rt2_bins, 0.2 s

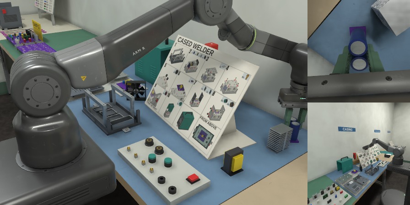R 768 -202 846, 0 0 -100, -79 61 0, 28. Base. Camera -75 -642 1339, 51 74 -44, 83 -56 0

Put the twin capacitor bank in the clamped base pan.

0 128 128 128 128 128 128 255 128 128 128
